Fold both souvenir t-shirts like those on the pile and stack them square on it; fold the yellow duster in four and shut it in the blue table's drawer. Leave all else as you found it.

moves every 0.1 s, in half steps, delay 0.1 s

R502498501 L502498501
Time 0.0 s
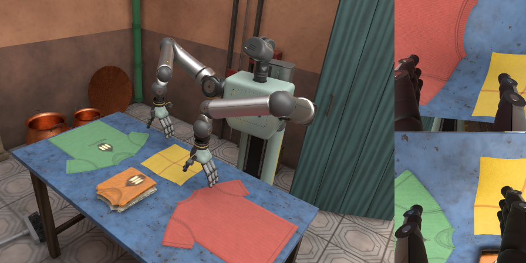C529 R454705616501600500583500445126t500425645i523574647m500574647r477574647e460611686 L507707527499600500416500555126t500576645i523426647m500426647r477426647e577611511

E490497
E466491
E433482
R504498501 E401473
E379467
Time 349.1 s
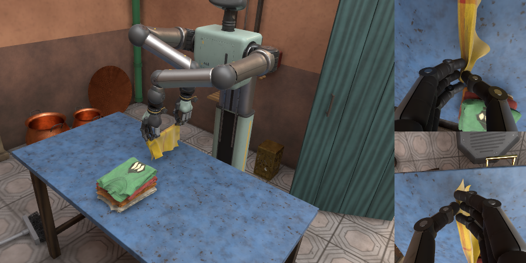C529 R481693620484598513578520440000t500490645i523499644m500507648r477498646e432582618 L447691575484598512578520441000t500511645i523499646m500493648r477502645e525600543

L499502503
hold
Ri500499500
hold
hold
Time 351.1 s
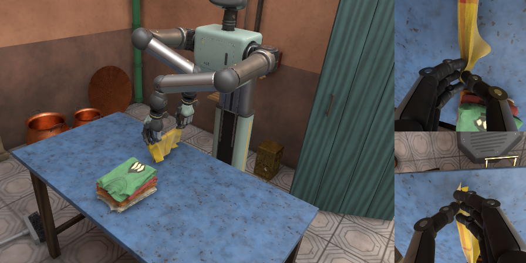C529 R484698618482598513577522440000t500490645i523499644m500507648r477498646e436585614 L449696573482598513577522441000t500511645i523499646m500493648r477502645e528602541

R520512487e524508485 L517510486501500502500
R520510487501500502500e527498483 L521510484
R522510486e531492482 L522508483
R524510485e532494484 L522508483501500502500
R524510485 L521510484
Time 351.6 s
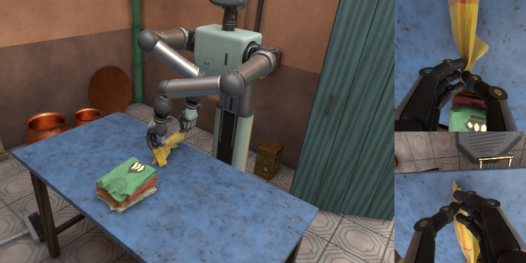C529 R489701614481597514577524441000t500490645i523499644m500507648r477498646e443586609 L454699569482597514577523441000t500511645i523499646m500493648r477502645e533604537

R524512485 L522514483
R522516483 L521516484
R522518486500500500500 L521516484
R522518486 L522516486
R522518486 L521516484
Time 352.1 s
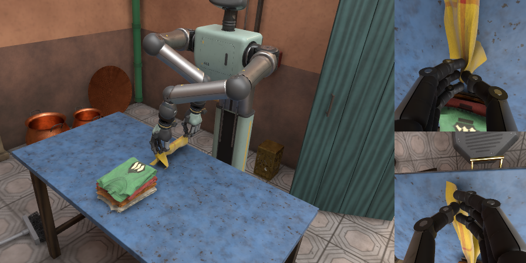C529 R495705610481597515577524441000t500490645i523499644m500507648r477498646e450588605 L460703565481597515577524441000t500511645i523499646m500493648r477502645e539606534

R522518486e512530492 L521518484
R522518486 L521518484
R520520487 L520518487
R517520486 L519518488
R520522487500500500500 L519520488
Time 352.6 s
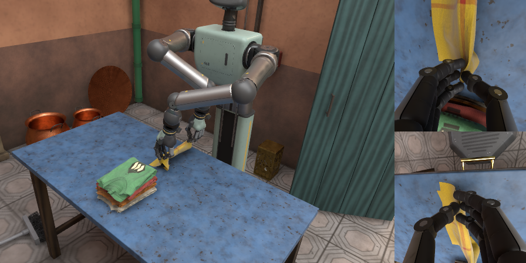C529 R500709605481597515577524441000t500490645i523499644m500507648r477498646e455594603 L465708561481597515577524441000t500510645i523499646m500493648r477502645e544609532

R519522488 L517520489
R517520489 L517518489
R517520489 L517518489
R515518490 L515518490
R515516490 L515518490
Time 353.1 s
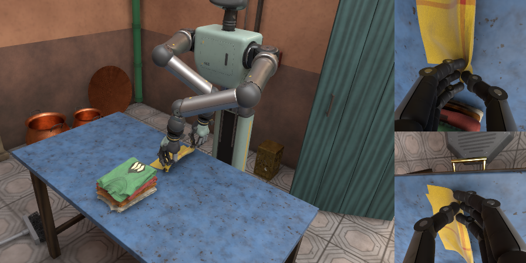C529 R505715602481597515577524441000t500490645i523499644m500507648r477498646e460599601 L470713557481597515577524441000t500510645i523499646m500493648r477502645e548612531

R515516490 L515514490
R513516491e511524498 L513514491
R513514494e509524499 L512514492
R513512494e509518499 L510512494
R510512494e509520499 L510510494
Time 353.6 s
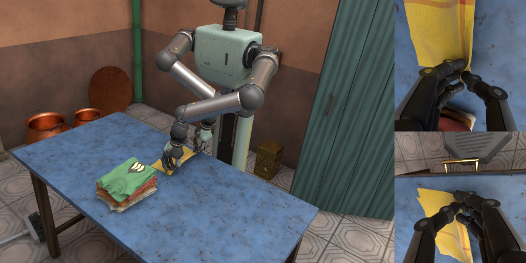C529 R508720599481597515577524441000t500490645i523499644m500507648r477498646e464605600 L474718554481597515577524441000t500510645i523499646m500493648r477502645e552614530

R511510495e501520502 L510510494
R510508494e501522502 L508508495e504500500
R508508497e501522502 L507506496e500496500
Re499512503 L503500498e502498499
hold
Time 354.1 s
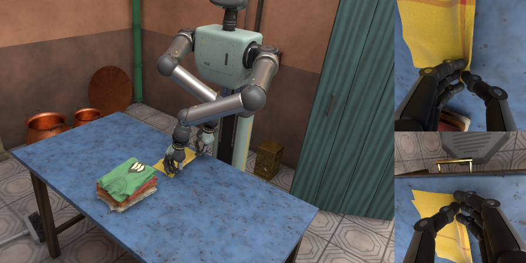C529 R511722597481597515577524441000t500490645i523499644m500507648r477498646e466610600 L476720552481597515577524441000t500510645i523499646m500493648r477502645e554614530

R499498503
hold
R499498503
R496490505499500498500 L496490505
R494480509 L493478507499502498500
R490472511498500497500 L488472510496502498500
R487468513497502495500 L487470513495500496500
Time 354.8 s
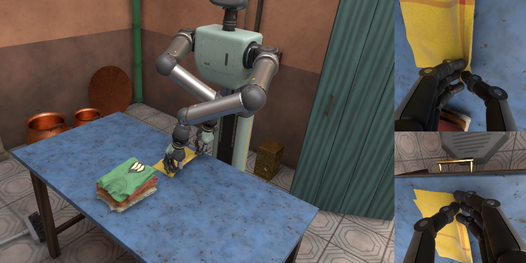C529 R510720597481597514577523441000t500490645i523499644m500507648r477498646e464609600 L476718552482597514577523441000t500510645i523499646m500493648r477502645e553613529

R485468514495500496500 L487466513497500495500
R485464517495500496500 L483462514497500495500
R483462518498500497500 L482462516497500495500
R483460518497500495500 L480460517497500495500
R480456520e467450512 L479456518495500496500
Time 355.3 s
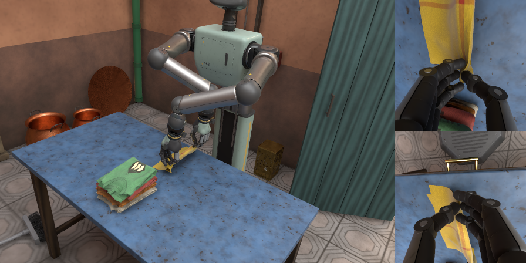C529 R506711600485598511578518440000t500490645i523499644m500507648r477498646e454603603 L471709555485598511578518440000t500510645i523499646m500493648r477502645e547608531

R479454523498500497500e474434512 L477454520495500496500
R476450525498500497500e467440519 L475448523498500497500
R476452525498500497500 L474450522498500497500
R471454526498500497500 L470454524497500495500
R471462528498500497500 L467460526497500495500
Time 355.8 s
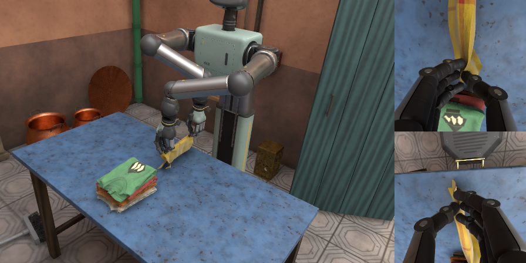C529 R500699605489599508579514440000t500490645i523499644m500507648r477498646e445589607 L465697561489599509578514440000t500510645i523499646m500493648r477502645e539601534

R467472530 L466470529
R466482532 L465482530e460486523
R465488534 L461488532
R462490536504502502500 L458488534502500503500
R457492537 L456492535
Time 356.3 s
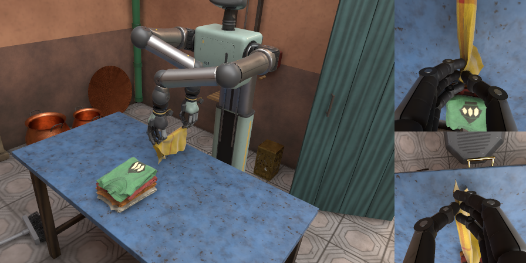C529 R490692613491599507579512440000t500490645i523499644m500507648r477498646e434583616 L455690568491599507579511439000t500511645i523499646m500493648r477502645e528597541

R456492538503500505500 L456494535503500505500
R457494540503500505500 L454494536
R458496539503500505500e468490532 L456496535502500506500
R460500538503500505500e472490530 L458498534502500506500
R463500535503500505500 L461498532503500505500
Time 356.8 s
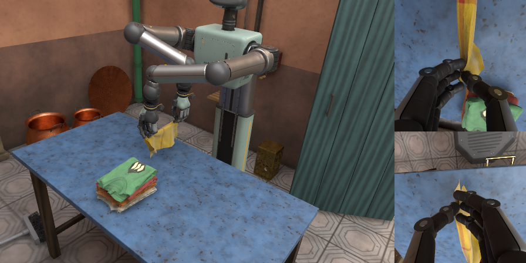C529 R478690623487599509578516440000t500490645i523499644m500507648r477498646e425581624 L443688578488599510578516440000t500510645i523499646m500493648r477502645e519598548

R467502530506500506500 L463502528504500507500
R469506529506500506500 L467506526504500507500
R471510528506502506500 L468508525504500507500
R474510526504502507500 L472510523504500507500
R476510525504500507500 L474510519504500507500
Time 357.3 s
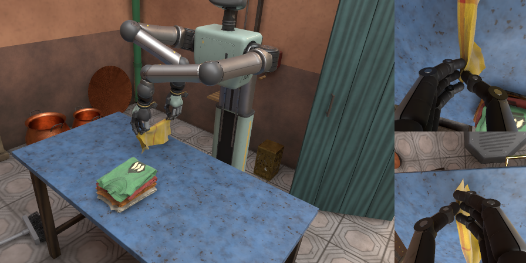C529 R468691631483598513577522440000t500490645i523499644m500507648r477498646e420581630 L433690587483598513577522440000t500510645i523499646m500493648r477502645e513601555

R478510521503500505500 L476510518503500505500
R481510519503500505500 L479510516503500505500
R485510517503500505500 L484510512
R492506510 L493504507502500503500
Le498494501
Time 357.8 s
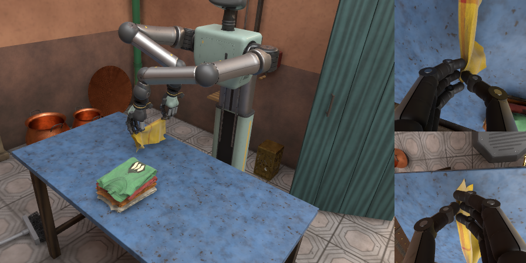C529 R461694636478596516576527441000t500490645i523499644m500507648r477498646e417583632 L426692592479596516576526441000t500510645i523499646m500493648r477502645e510604559

hold
hold
L502500496498500501500
hold
hold
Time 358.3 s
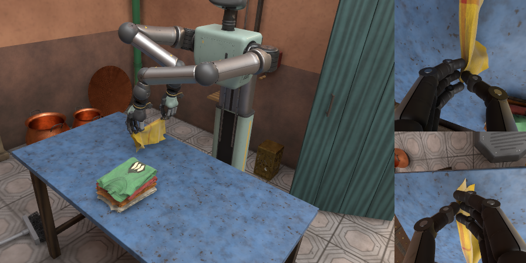C529 R461694637478596516576527441000t500490645i523499644m500507648r477498646e417584632 L426693592478596517576527441000t500510645i523499646m500493648r477502645e509603559

hold
hold
hold
hold
hold
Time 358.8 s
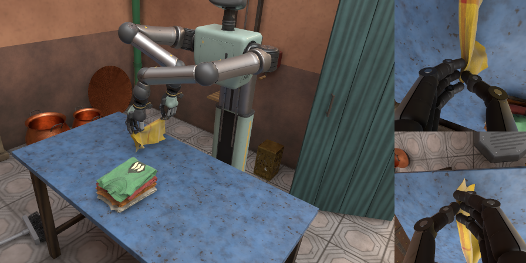C529 R461695637478596516576527441000t500490645i523499644m500507648r477498646e417584632 L426693592478596517576527441000t500510645i523499646m500493648r477502645e509603559

R506504498 L506506494
R509510496503500501500 L509510492501500502500
R511514495504502502500 L512514490502500503500
R513516491502502503500e517508475 L514516489
R515516490502500503500e524504470 L516516488502500503500
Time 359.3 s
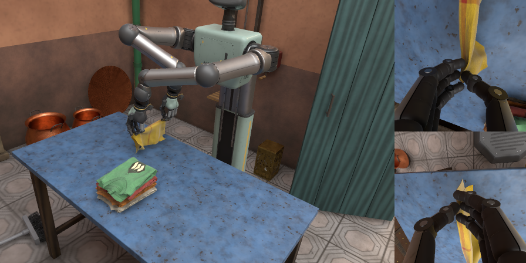C529 R462696636478596518576528441000t500490645i523499644m500507648r477498646e419586630 L427694592478596517576528441000t500510645i523499646m500493648r477502645e511604557

R518514491e527502471 L517514486
R520512490501500502500e531500471 L519512485
R519510485e526496474 L520510483501500502500
R521510484501500502500 L521508482
R524508485 L523508480
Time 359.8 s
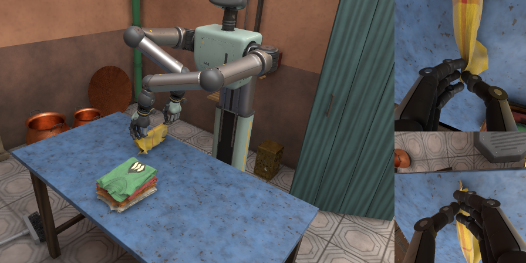C529 R465700633476595518576530442000t500490645i523499644m500507648r477498646e426585622 L431698588476595519575530442000t500510645i523499646m500493648r477502645e515607553

R527508483 L528508480
R528508480 L528508477
R529506479 L528506477
R529504479 L530506476
R530506481 L531504478
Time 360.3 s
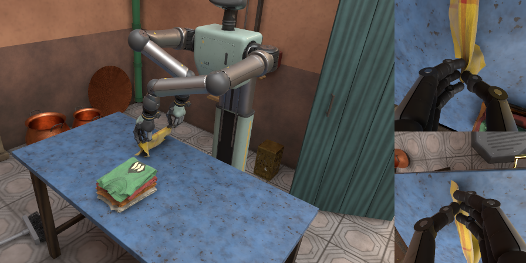C529 R472702628475595519575531442000t500490645i523499644m500507648r477498646e432588616 L437700583476595519575531442000t500510645i523499646m500493648r477502645e521608547

R530506481499500498500 L529504479497500499500
R529506479 L528504477
R529504479 L528504477499500498500
R529504479497500499500 L528506477499500498500
R528504480496502498500e521502489 L529504479498500497500
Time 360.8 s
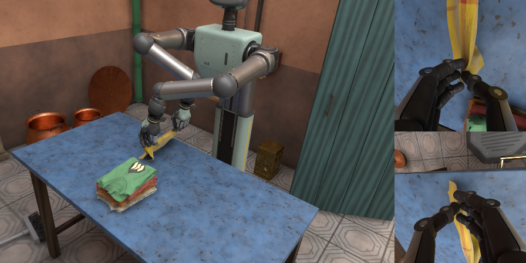C529 R479704622476595519576530442000t500490645i523499644m500507648r477498646e438590612 L444702577476595518576530442000t500510645i523499646m500493648r477502645e528608542

R527504483 L528504480
R527504483499500498500 L528504480
R528506480 L528506480499500498500
R527506483498500497500 L526506481
R525506484 L524506482499500498500
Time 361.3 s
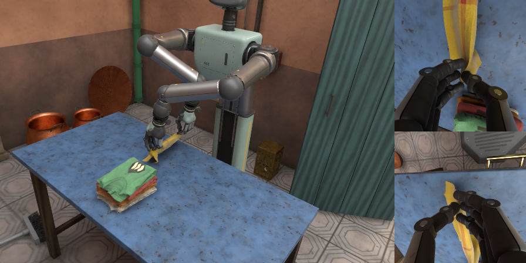C529 R486705616478596517576528441000t500490645i523499644m500507648r477498646e444591608 L451703572478596517576528441000t500510645i523499646m500493648r477502645e533609538

R522506486 L522504483496500498500e512492492
R520504487499500498500 L519504485
R520504487 L517504486499500498500
R519504488499500498500 L519504488
R517504489497500499500 L519504488499500498500
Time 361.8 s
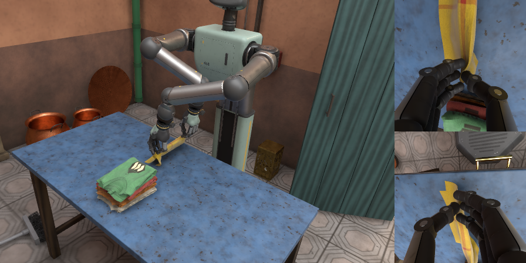C529 R492706612480597516576526441000t500490645i523499644m500507648r477498646e447593606 L457704567480597515577526441000t500510645i523499646m500493648r477502645e537608536

R515504490497500499500 L515504490
R513504494499500498500 L512504492499500498500
L507502496
hold
R501498502
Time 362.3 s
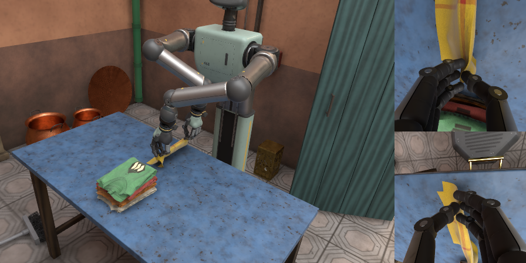C529 R495708609481597515577525441000t500490645i523499644m500507648r477498646e449595605 L460706565481597515577524441000t500510645i523499646m500493648r477502645e539608534

hold
hold
R499496503 L501494502500506500500
R499494503 L501492502500510500500
R501490502 L500490500500514500500
R504490502 L500488500498518501500
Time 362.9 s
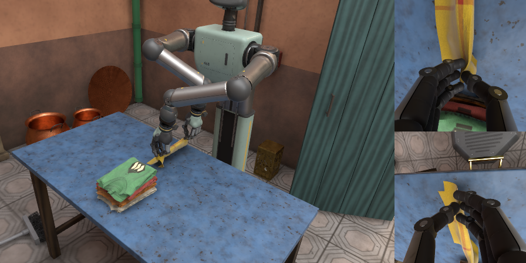C529 R495707609481597515577524441000t500490645i523499644m500507648r477498646e449594605 L460705565482597516575524438000t500510645i523499646m500493648r477502645e539607534

R504490502 L502488499498518501500
R506492501 L502490499500520500500
R504492500 L503492498500522500500
R504494500 L505494497500524500500
R506498498499500498500 L506496494499522498500
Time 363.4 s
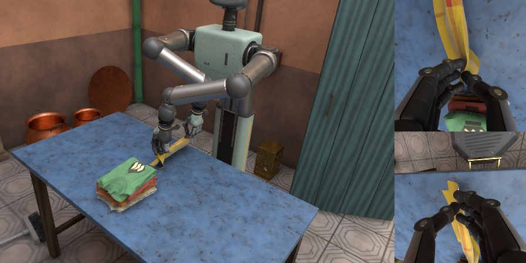C529 R496705609481597515577524441000t500490645i523499644m500507648r477498646e450593605 L461703564484597519562524426000t500510645i523498646m500493648r477502645e539605534

R509500496 L507498493497520499500
R511500495499500498500 L510500494497520499500
R514500496498500497500 L512500492497520499500e492486503
R515502493 L512502490497518499500
R515504493 L512502490497516499500
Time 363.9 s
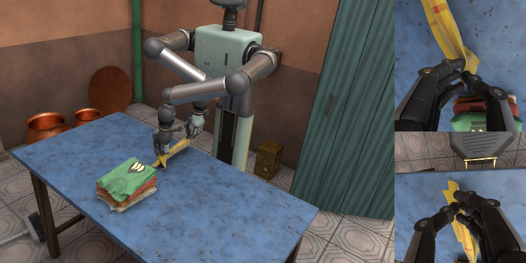C529 R498705607482597514577522441000t500490645i523499644m500507648r477498646e450593605 L463703562489597520547523415000t500510645i523497646m500493648r477502645e537602535

R516504495499500498500 L512502490499514498500
R514502496 L511502491499510498500
L505500497497506499500
R504500502
hold
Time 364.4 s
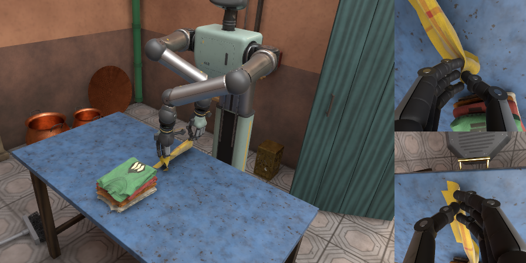C529 R501705604483598513578521441000t500490645i523499644m500507648r477498646e452594604 L466704560492598519538521410000t500510645i523496647m500493648r477502645e538601535

hold
hold
R504492502499502498500 L502492499497494499500
R506484501497502495500 L505484497496490498500
R507480500496500493500 L507478496495486496500
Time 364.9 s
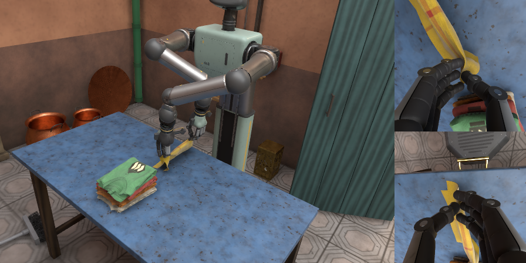C529 R501704604484598512577520440000t500490645i523499644m500507648r477498646e452594604 L466703560492598518540520410000t500510645i523496647m500493648r477502645e538600535

R507478500494500494500e488480508 L507474496492482495500
R509474496494500494500 L508472495491480497500
R513474494496500493500 L512474492492480495500
R515474493495500492500 L512474490492476495500
R516476492495500492500 L514474489490476495500
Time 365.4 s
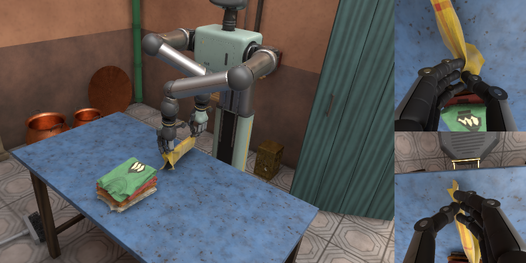C529 R504698602490599507579512440000t500490645i523499644m500507648r477498646e449589606 L469697558494599511555513418000t500510645i523497646m500493648r477502645e539597534

R518478491492500491500 L517476486488478493500
R520480490492500491500 L520480487490480492500
R522482486492500488500 L522480486492480491500e495480503
R525484484492500488500 L522482483491482489500e492470505
R527486483491500489500 L523484480489484490500e488466510
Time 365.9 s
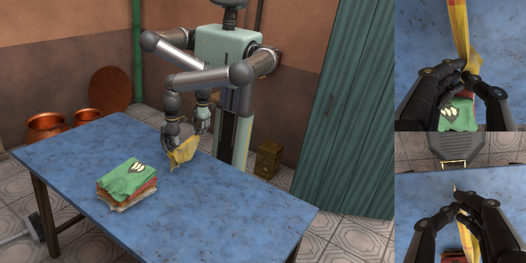C529 R509693598499600501579501439000t500490645i523499644m500507648r477498646e445586608 L474691553499600502571502430000t500510645i523498646m500493648r477502645e540592534

R527488483490500488500m500488495 L528488480489486490500e490464511
R525490484490502488500 L526490481491486489500e489464512
R525496484492500488500 L525494484491488489500e488478510
R524502485492500488500 L522500483492494491500e488492508
R520504487491500489500 L521504484492498491500
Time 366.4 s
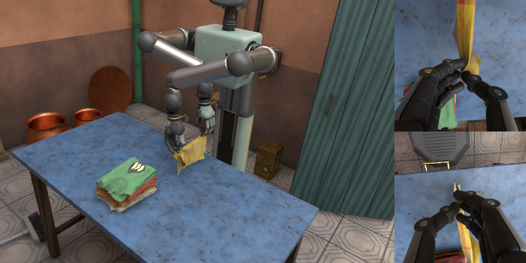C529 R516691593510599493579488440000t500491645i523499644m500507649r477498646e443587609 L481689548508599494579490439000t500510645i523499646m500493648r477502645e538584536

R519508488491500489500 L519506485492500491500
R517510489492500491500 L517508489493500493500
R516510492495500492500 L513508491496500493500
R513508494496500493500 L512508492496500493500
R508504497 L508504497
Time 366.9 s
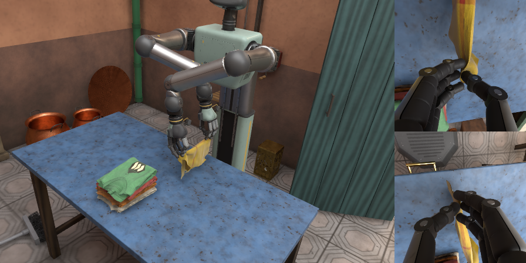C529 R520694589518597486577477441000t500491645i523499644m500508649r477498646e441592610 L486691544516598488578481440000t500510645i523499646m500493648r477502645e536584537

hold
hold
hold
hold
hold
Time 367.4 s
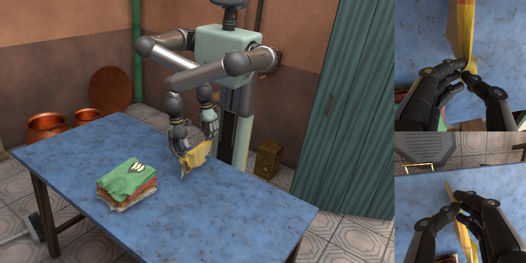C529 R521694589519597485577476441000t500491645i523499644m500508649r477498646e440593610 L486692544517598487577479440000t500510645i523499646m500493648r477502645e535584537

hold
hold
hold
hold
R499504506499500498500 L498504504
R495508508 L496508505
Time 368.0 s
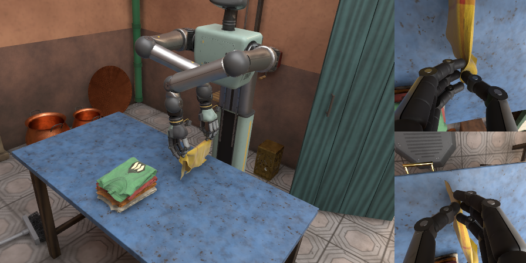C529 R521694589519597485577476441000t500491645i523499644m500508649r477498646e440593610 L486692544517598487578479440000t500510645i523499646m500493648r477502645e535584537

R494512509499500498500 L493512507
R492512510 L491512508
R493512512498500497500 L492512510
R491512513 L490512511
R490512514 L489512512
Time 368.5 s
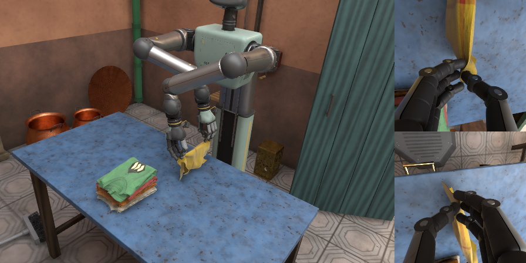C529 R519697590521597484577474441000t500491645i523499644m500508649r477498646e437596612 L484695545517598487577479440000t500510645i523499646m500493648r477502645e532587539

R488512515499500498500 L487510513
R485510514e480504513 L487508513501500502500
R484508515e481500512 L484508512
R483506518 L482506516501500502500
R481506519 L481506519
